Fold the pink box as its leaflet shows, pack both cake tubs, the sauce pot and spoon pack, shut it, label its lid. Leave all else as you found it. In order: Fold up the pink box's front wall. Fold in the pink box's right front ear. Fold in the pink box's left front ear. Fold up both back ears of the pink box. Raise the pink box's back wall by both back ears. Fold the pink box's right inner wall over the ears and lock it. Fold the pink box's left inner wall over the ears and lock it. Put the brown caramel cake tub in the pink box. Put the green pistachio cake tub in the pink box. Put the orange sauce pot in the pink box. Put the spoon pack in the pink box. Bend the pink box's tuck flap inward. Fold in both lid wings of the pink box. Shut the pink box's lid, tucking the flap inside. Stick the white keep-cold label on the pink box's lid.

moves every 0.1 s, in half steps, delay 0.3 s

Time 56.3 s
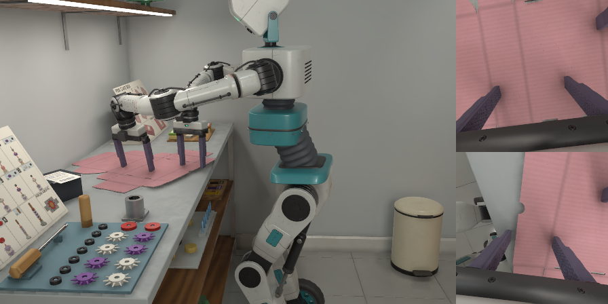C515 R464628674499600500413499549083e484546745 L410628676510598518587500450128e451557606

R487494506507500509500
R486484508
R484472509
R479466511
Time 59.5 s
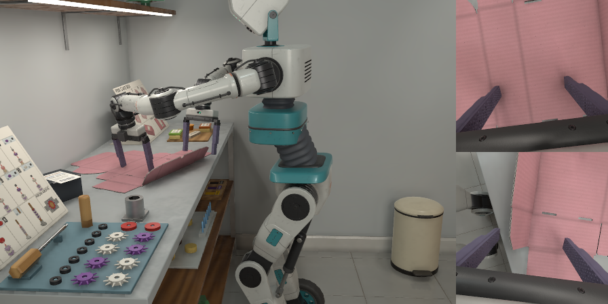C515 R468623707489598482413500549128e504546787 L410628676510598518587500451128e451557606

R430506537e498494499
R419508542498498499500
R417508536
R417512515502500501500
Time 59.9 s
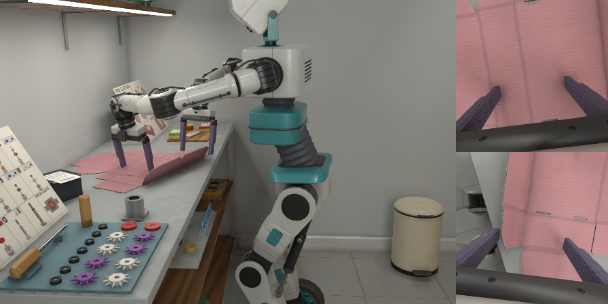C515 R462623709490598482413500549128e504546787 L410628676510598518587500451128e451557606

R420514490
R434514459
R454512435e458504437
R477508422 Le502502494
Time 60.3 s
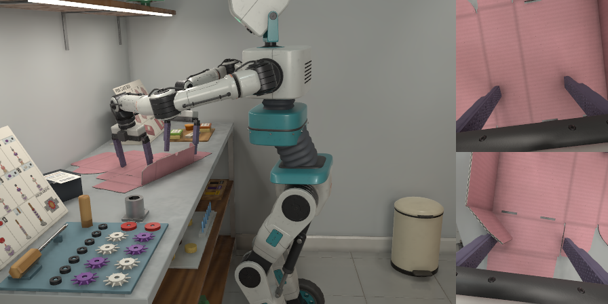C515 R445625714491598481412501548128e501547784 L410628676510598518587500451128e451557606

R490506425
R487504450
R472498478
R449494504
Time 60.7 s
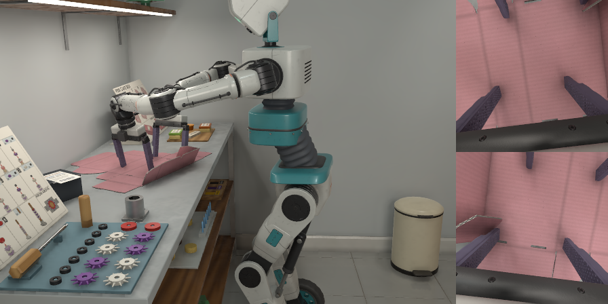C515 R437627700491598482412500548128e492548770 L410628676510598518587500451128e451556606

R434498521
R446516522
R469534514 L506516496
R484528507 L506476485500500500500
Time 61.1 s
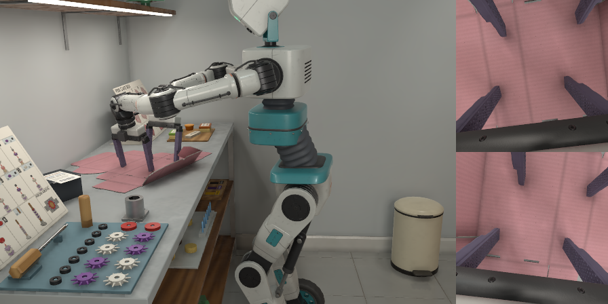C515 R429626697490598482412500548128e489549762 L410628676510598518587500451128e451556606

L510430469
L509406454502498501500
L519420439
L527440418
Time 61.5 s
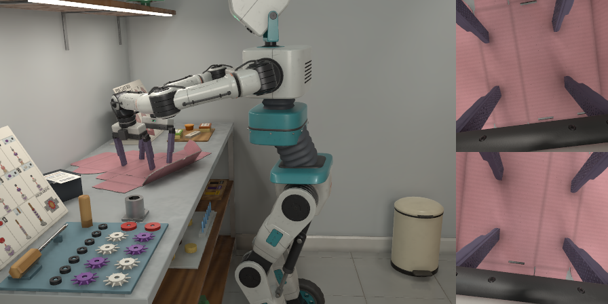C515 R423628700490598482412500548128e488551758 L411624674510598518587500451128e451555605

L533460403e539476406
L534482395
L535500393
L532516396
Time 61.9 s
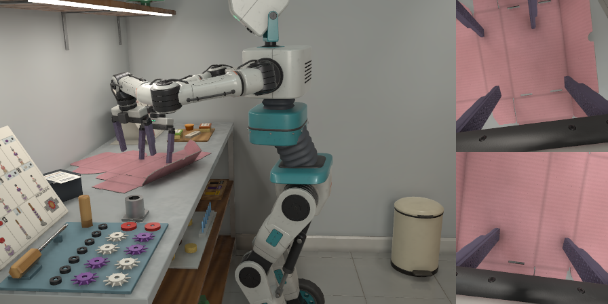C515 R423628700490598482412500548128e488551758 L416608658509598519588501452128e454549589

L527532409
L515564444
L499588480
L470570512
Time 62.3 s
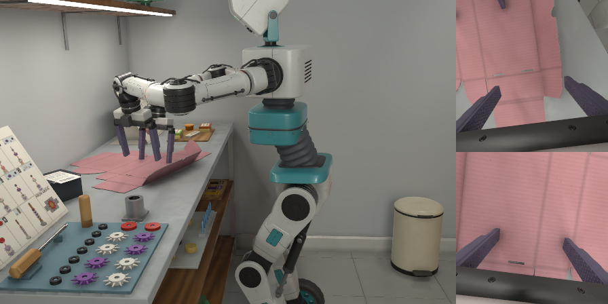C515 R423628700490598482412500548128e488551758 L424608635509598519588501452128e466547569

L443534531
L429512539e451506560
L424508546
L435510556
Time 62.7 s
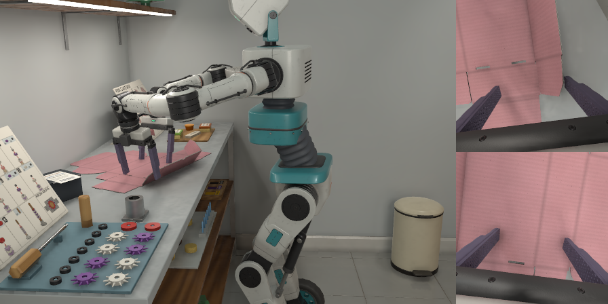C515 R423628700490598482412500548128e488551758 L421622632510598519588500452128e469551566

L452512567
L484512573
L514512574
L542512563
